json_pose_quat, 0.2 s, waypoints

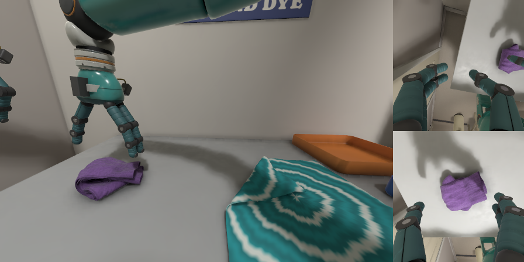R 442 236 94, -1 9 -100, -8 -99 -9, 126, tips 0 -75 145, 12 74 146, -12 74 146. L 403 447 161, -1 0 -100, 18 -98 -1, 40, tips 0 29 146, 12 -28 146, -12 -28 147. Base. Head 6 17. Camera 195 9 204, 95 10 -29, 10 -99 0
{"right": {"position": [0.442, 0.236, 0.094], "rotation": [0.046, -0.998, 0.038, 0.009], "gripper": 0.126, "thumb": [0.000, -0.075, 0.145], "index": [0.012, 0.074, 0.146], "middle": [-0.012, 0.074, 0.146]}, "left": {"position": [0.403, 0.447, 0.161], "rotation": [0.003, -0.996, -0.093, 0.004], "gripper": 0.040, "thumb": [0.000, 0.029, 0.146], "index": [0.012, -0.028, 0.146], "middle": [-0.012, -0.028, 0.147]}, "base": [0.000, 0.000, 0.000], "head": [0.102, 0.298]}

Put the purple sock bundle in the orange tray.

{"right": {"position": [0.438, 0.235, 0.063], "rotation": [0.024, -0.999, 0.038, 0.005], "thumb": [0.000, -0.076, 0.145], "middle": [-0.012, 0.074, 0.147]}}
